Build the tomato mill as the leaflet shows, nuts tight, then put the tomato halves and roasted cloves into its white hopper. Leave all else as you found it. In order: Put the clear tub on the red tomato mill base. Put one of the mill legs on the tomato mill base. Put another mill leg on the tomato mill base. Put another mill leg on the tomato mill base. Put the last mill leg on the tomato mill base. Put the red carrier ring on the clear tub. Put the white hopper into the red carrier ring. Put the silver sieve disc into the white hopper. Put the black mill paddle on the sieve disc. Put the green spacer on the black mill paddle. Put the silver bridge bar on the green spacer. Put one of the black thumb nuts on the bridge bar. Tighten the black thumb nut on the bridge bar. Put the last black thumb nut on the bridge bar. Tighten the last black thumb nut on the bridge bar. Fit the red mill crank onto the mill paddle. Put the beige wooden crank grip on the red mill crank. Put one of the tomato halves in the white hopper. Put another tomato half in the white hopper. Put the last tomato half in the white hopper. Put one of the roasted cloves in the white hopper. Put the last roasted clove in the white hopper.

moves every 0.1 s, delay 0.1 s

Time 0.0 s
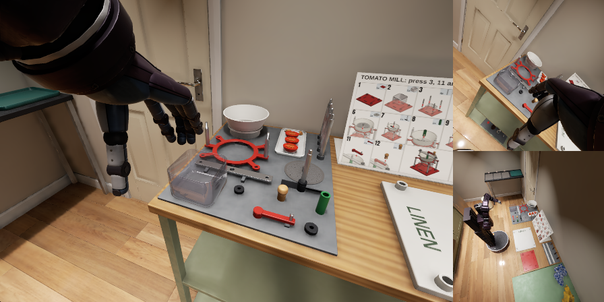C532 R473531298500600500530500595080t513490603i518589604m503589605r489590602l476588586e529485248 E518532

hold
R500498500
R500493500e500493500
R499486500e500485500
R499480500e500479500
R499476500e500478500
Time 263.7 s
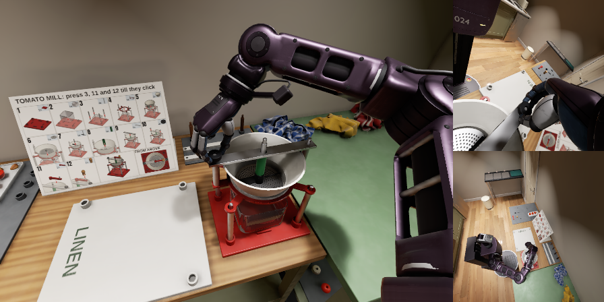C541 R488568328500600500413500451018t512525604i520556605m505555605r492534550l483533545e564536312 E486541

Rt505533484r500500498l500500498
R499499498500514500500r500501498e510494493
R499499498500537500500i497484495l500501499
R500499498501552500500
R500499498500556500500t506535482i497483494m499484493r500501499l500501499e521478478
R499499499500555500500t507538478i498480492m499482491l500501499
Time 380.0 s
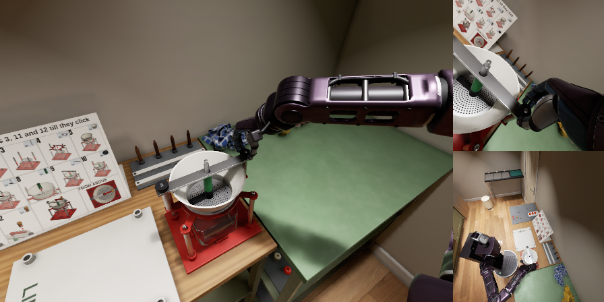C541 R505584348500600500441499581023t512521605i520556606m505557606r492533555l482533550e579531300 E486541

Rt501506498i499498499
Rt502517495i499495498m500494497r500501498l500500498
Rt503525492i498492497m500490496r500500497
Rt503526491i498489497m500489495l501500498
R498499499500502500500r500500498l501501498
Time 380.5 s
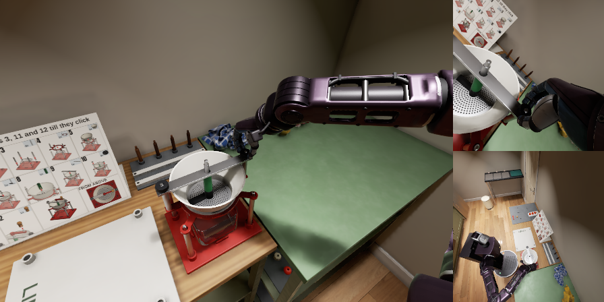C541 R505585348500600500441500581020t513523604i520555605m506556605r492534553l482533548e579531300 E486541

R498499499500518500500t502524491r500500498
R498500499500537499500i499489496r500500498l500500498
R499500499500547499500t502518495i499492498m499491497r500500498l500500498
R499499500500548500500t505516495i499494498m499490496r500500498e467480513
R501499500500533500500t508518495i499494498m498487495r500500498l500500498
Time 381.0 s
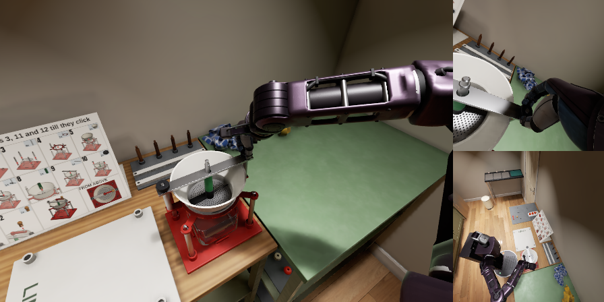C541 R505585348500600500490500600018t508524604i520552605m506558606r492534550l482534546e573527304 E486541

Rt510520493m498485494r499501498
R503499499500503500500t512523492i499494498m498484493l500500498
hold
Rt512523492i498494498r500501499l500501499
Rt510519494i498495498m498487495
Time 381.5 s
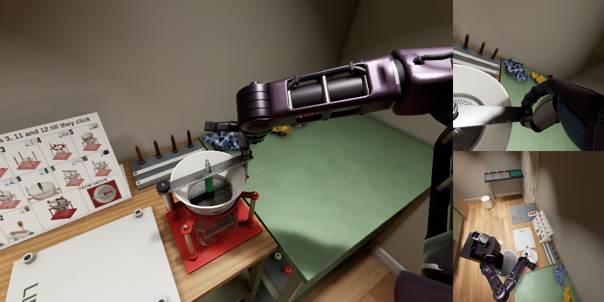C541 R505584348500600500510500600017t508524604i521551604m506558606r491534548l482534544e567523306 E486541

Rt504507498i499498499m499495498
Rt500499500i500501500m500501500r500499501l500499501
Rt500497500i500503500m501503500
Rt500495500i500505500m500505500
Rt502493500i500509500m500507499r500500503l501499502
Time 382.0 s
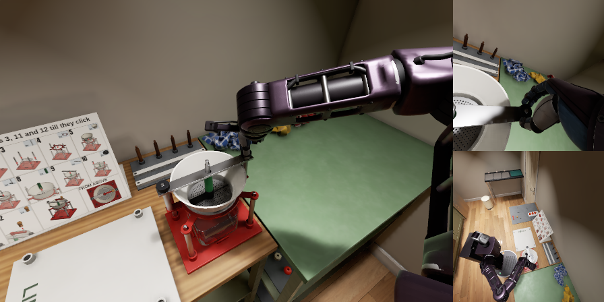C541 R506584348500600500511500599025t508521604i521556605m506561606r492534549l482533544e567523306 E486541

Rt504494500i499509500m499503499r500500503l501499502
Rt504497501m499500500r500499503l501500504
R498500499500497500500i499502500r500499503l500500503
R498500499500479500500e517506493
R500500499500459500500t501501500r500500502l500500502
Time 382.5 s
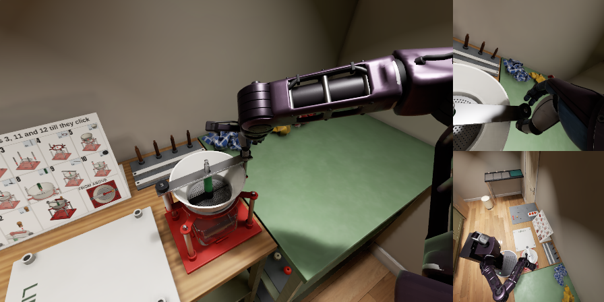C541 R506585348500600500498500600035t512516605i520564605m505563606r492533553l482533548e569524305 E486541

R501499499500449500500
R501499499500448501500r500500501e527516486
R499499500501463501500r500500501l500500501
hold
Rr500501501
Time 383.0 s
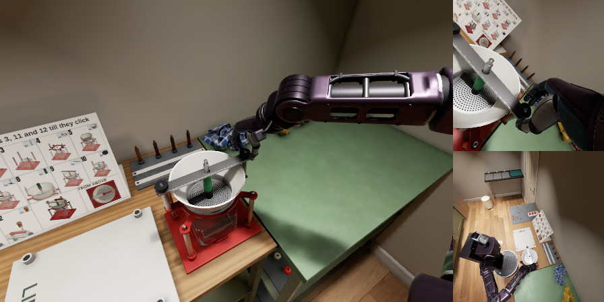C541 R506584348500600500435500576034t512516605i520563605m505563606r492533555l482533550e579530300 E486541

Rt500502500i500499501m500497500
Rt500505500i500496501m500494500
R500499499500499500500
R499499499t500505500i500494500m500494500
Rt500505500i500493500m500494500
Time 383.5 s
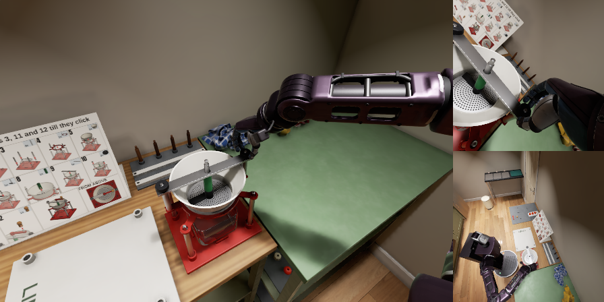C541 R506584348500600500434500575025t512521605i520559606m505557606r492534555l482533550e580530300 E486541

Rt501500500i500493500m500494500
R499500499500501500500i500493499m500500499
R499500498500515500500t501508498i499496499m500496498
R499500498499534500500t501519495i499494498m500492497r500500498l501500498
R499500498500546500500t503526491i498490496m500488495
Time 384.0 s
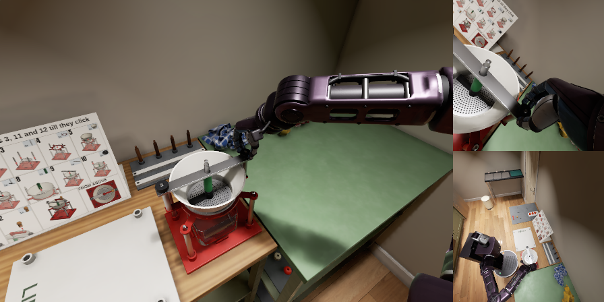C541 R506584348500600499454500589020t510522604i520555606m505555606r492534555l482533550e577528301 E486541

R499500499501549500500t505525491i498489496m499487495r500500497e470482513
R499499500501536500500t509525492i498488496m499485494l501500498
R500499500500517499500t510524492i498490497m498484493r500500498
Rt511524492m499483493r500500498l500500498
Rt512524491i498493497r500500498l500500498
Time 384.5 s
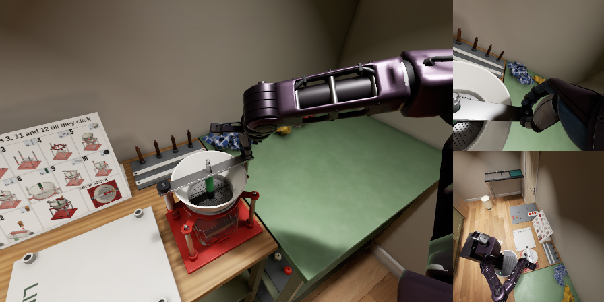C541 R506584348500600500501500600018t507523604i520551605m506556606r492534552l483533547e569523305 E486541

Rt511522493i498493498m499485494
Rt505510498i499497499m499493498l501500500
Rt499500500i500501500m499500500r500500501l500500501
Rt499497500i500502500m499503500
Rt500496500i500504500m499505500l500500501
Rt502490500i500511500m499510499r500500502l500500501
Rt504492500i500512500m500507499l500500501
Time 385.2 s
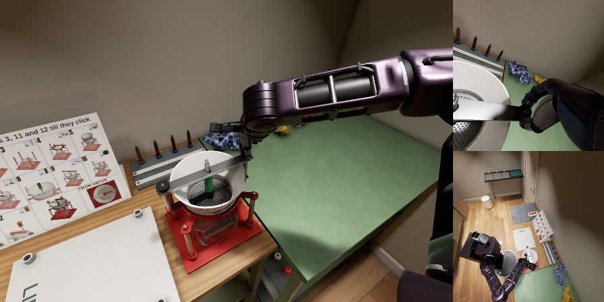C541 R506584348500600500501500600025t507520604i521556605m505560606r492534551l482533547e569523305 E486541

Rt504495500i499511500m500503499r500500503l500500501
Rt504499500i499503500l500500501
Rl500500501
Ri500498500r500500501l500500501
R499494499l500500502
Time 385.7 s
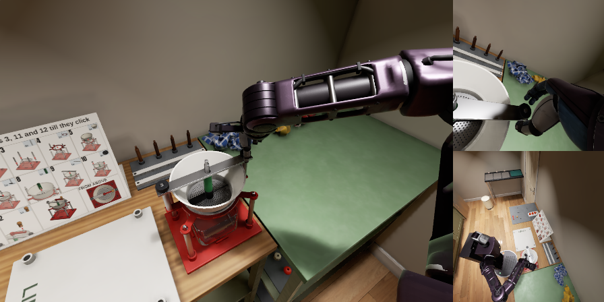C541 R506584348500600500502500600039t512513604i520566605m505565605r492534555l482533548e568523305 E486541

R499485499
R499477499
R499472498
R500473498
R499479499
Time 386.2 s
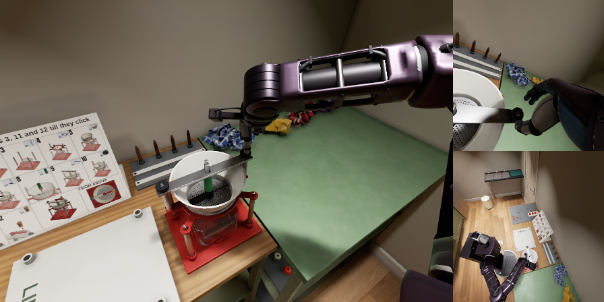C541 R506574348500600500501500600039t512514604i520565605m505565605r492533555l482533550e569519302 E486541

R499487499
hold
hold
hold
R499499499
B499503500
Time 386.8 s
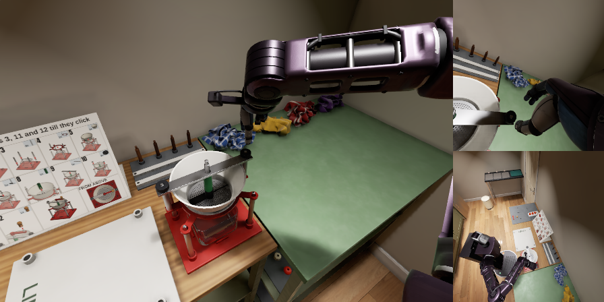C541 R506570348500600500501500600039t512514604i520565605m505565605r492533555l482533550e569518301 E486541

B496507500
B494513500
B491517500
B489522500
B487527500
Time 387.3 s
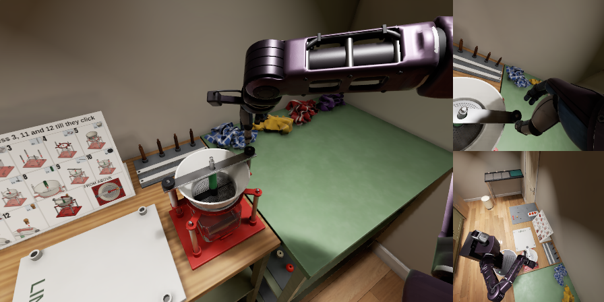C541 R505570348500600500501500600039t512514604i520565605m505565605r492533555l482533550e568518300 E486541

B485531500
B483534500
B481538500
B479543500
B477546500
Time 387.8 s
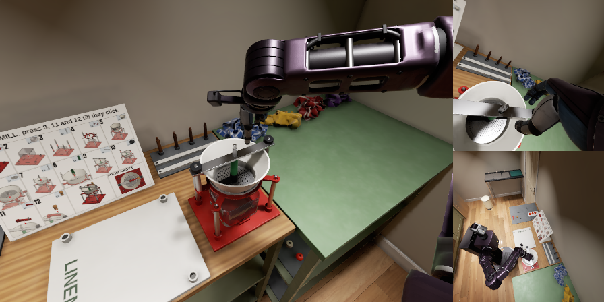C541 R505570348500600500501500600039t512514604i520565605m505565605r492533555l482533550e566518299 E486541

B476549500
B474553500
B472556500
B471558500
B470561500
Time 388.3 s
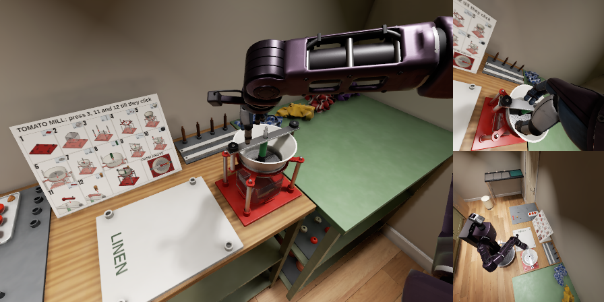C541 R506570348500600500501500600039t512514604i520565605m505565605r492533555l482533550e566518298 E486541

B469563500
B468564500
B468566500
B467567500
B467567500
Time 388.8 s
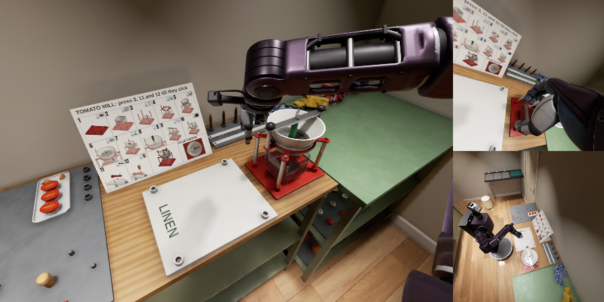C541 R506570348500600500501500600039t512514604i520565605m505565605r492533555l482533550e566518298 E486541

B467567500
B467568500
B467567500
B467566500
R500500500 B467567500
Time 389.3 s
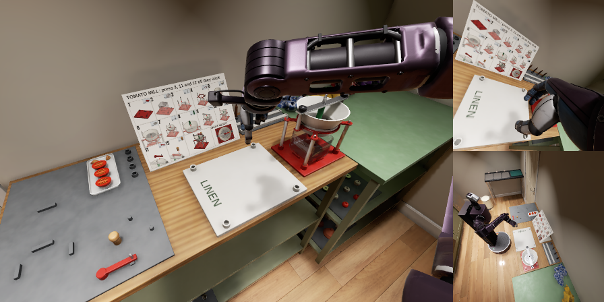C541 R506570348500600500501500600039t512514604i520565605m505565605r492533555l482533550e566518298 E486541

B468564500
B469563500
B470561500
B471559500
B472557500
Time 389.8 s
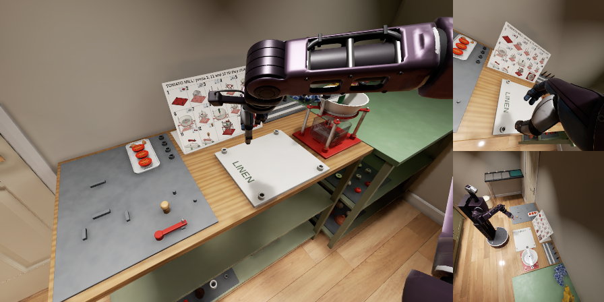C541 R506570348500600500501500600039t512514604i520565605m505565605r492533555l482533550e570518301 E486541

B474553500
B475550500
B477547500
B479543500
B480539500
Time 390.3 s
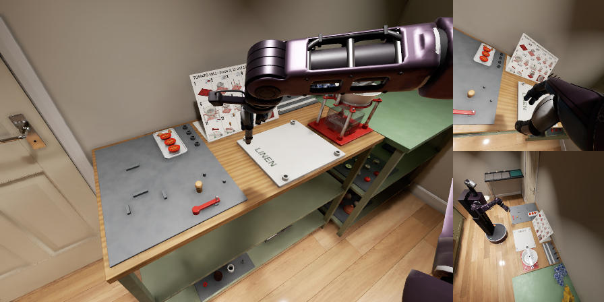C541 R506570348500600500501500600039t512514604i520565605m505565605r492533555l482533550e568518300 E486541

B482536500
B485532500
B487527500
B489522500
B491518500
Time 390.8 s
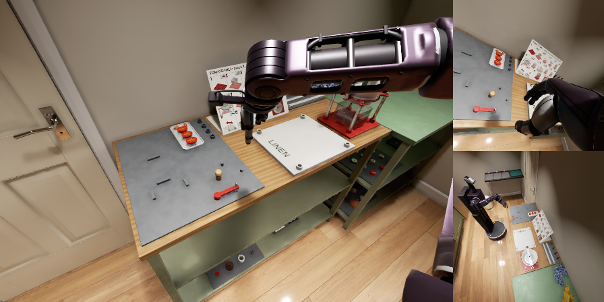C541 R506570348500600500501500600039t512514604i520565605m505565605r492533555l482533550e570518301 E486541

B493513500
B496508500
B498504500
hold
hold
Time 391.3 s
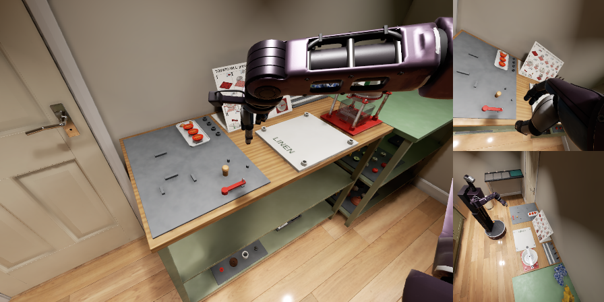C541 R506570348500600500501500600039t512514604i520565605m505565605r492533555l482533550e570518302 E486541

hold
hold
R495512502500497500500
R493527506500493500500
R491540509500490500500
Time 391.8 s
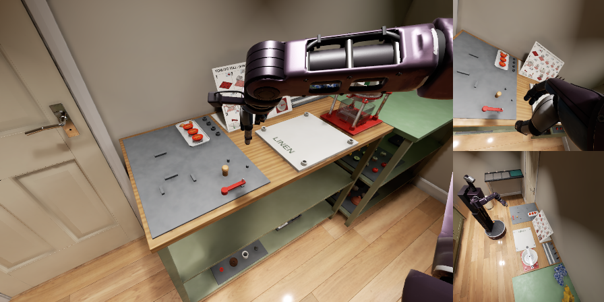C541 R505573349500600500498500600039t512514604i520565605m505565605r492533555l482533550e569521303 E486541

R489545511500489500500
R488549511500488500500e492523515
R488549511501488500500e492523514
R488549511501488501500e491526514
R488548511500487501500e489528514
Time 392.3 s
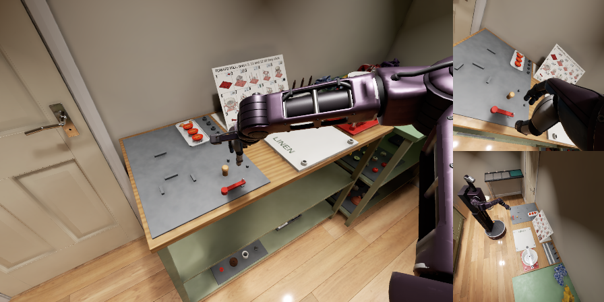C541 R499598355500600500478500597039t512514604i520565605m505565605r492533555l482533550e564533311 E486541

R488549511500487500500e491534513
R488548511501488500500e493538511
R488547511501488501500e489536510
R489545511501489501500e487529508
R492537507501492500500
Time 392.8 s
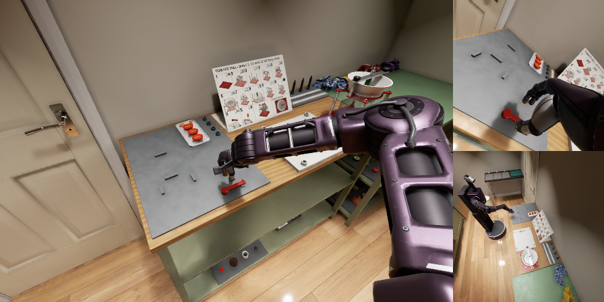C541 R494621361500600499458501591039t512514604i520565605m505565605r492533555l482533550e560548316 E486541

R496526504501496500500
R498514501501498500500
R499504500
R499500499
hold
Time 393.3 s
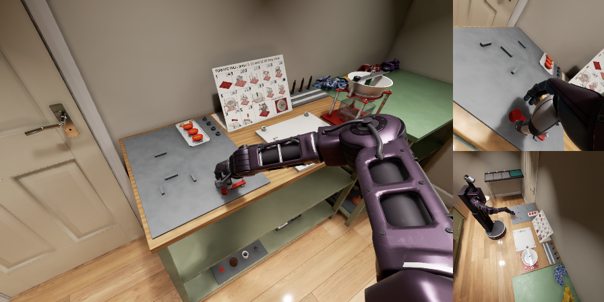C541 R492634363501600500451500587039t512514604i520565605m505565605r492533555l482533550e555555318 E486541

hold
R500508499
R500517499
R499520499
R499516499
R500509499
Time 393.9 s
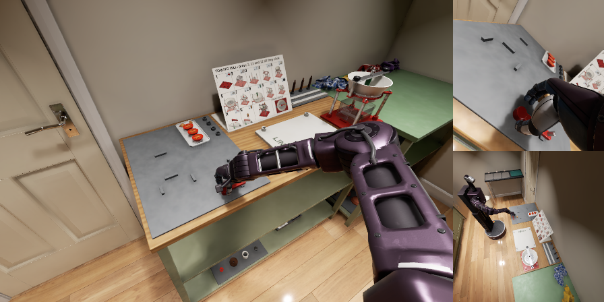C541 R492640363500600500451500587039t512514604i520565605m505565605r492533555l482533550e555560318 E486541

R500504499
hold
hold
R499499499t500505500i500495500m500495500
hold
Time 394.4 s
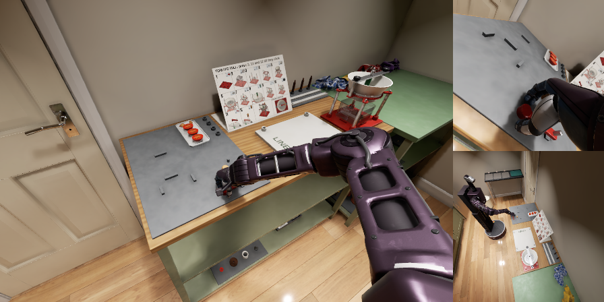C541 R492642364500600500451500587037t512514604i520564605m505564605r492533555l482533550e554562318 E486541

Ri500495500m500495500
Rt500504500i500495500m500495500
Rt500504500i500495500m500495500
Ri500495500m500495500
Rt500504500i500495500m500495500
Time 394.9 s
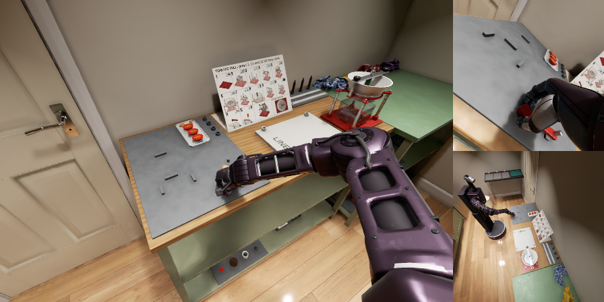C541 R492642364500600500451500587022t513521604i520556605m505556605r492533555l482533550e554562318 E486541

Rt500504500i500495500m500495500
Rt500504500i500495500m500495500
Rt500501500i500499500m500499500
Rt501510497i499496498m500496497l500500499
Rt502519494i498492497m500492496r500500498l501500498
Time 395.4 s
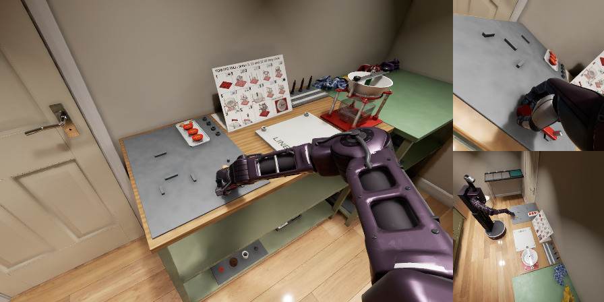C541 R492642364500600500451500587019t513521605i520552606m505553606r492533555l482533550e554562318 E486541

Rt503525491i498489496m499489495
Rr500500497l501500498
R499498499t501516496i499492498m499491497l500500498
R499494498503500496500t501515495r500500498
R499488498505500492500r500500498l500500498
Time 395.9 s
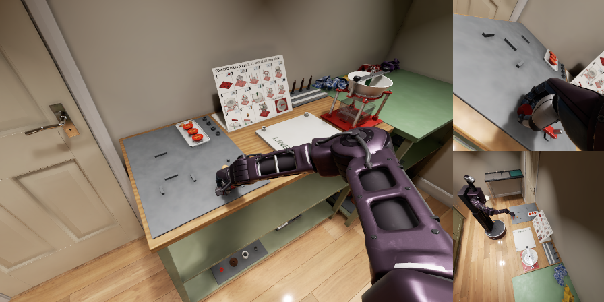C541 R492642363503600502451500587015t513524604i520552605m505553606r492533552l482533547e554561318 E486541

R506479498504500493500i498492497r500500498e503482500
R516471499501501496500
R532469500500502499500t501517495m500491496r499500498l500501498
R543472500500502500500e542486482
R549473501500502500500t501520493i499491497m500490495r500501498e544490478
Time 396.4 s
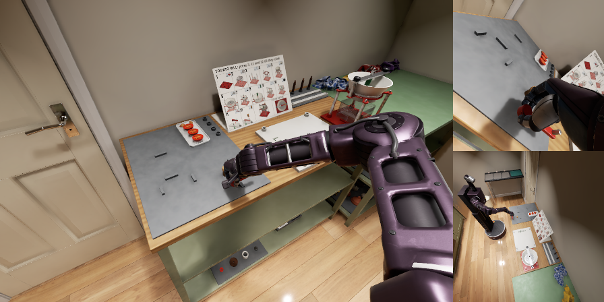C541 R504628364509599505453500588015t512524604i520551605m505553606r492533549l482534544e565552314 E486541

R549473501500503499500t502522492i499490496m500489494l500501499
R547473501500503499500t502523491i498489496m500488494r500501499e538492474
R544475501500502500500r500501499l500501499e534496474
R537479500500502500500t502519494i498492498m499490496
R527484500t502516495i499493498m499492496
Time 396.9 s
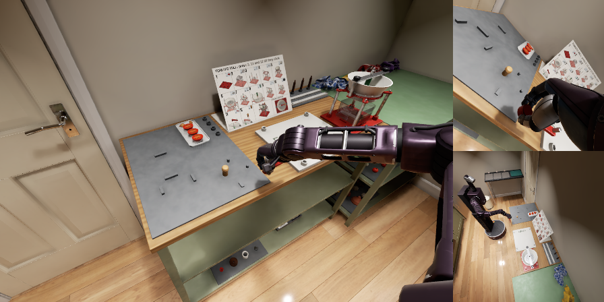C541 R527616365509599505456499590015t512524604i520551605m505553605r492535548l482535543e581549304 E486541

R514492500r499501499
R504497500m500491496
hold
hold
hold
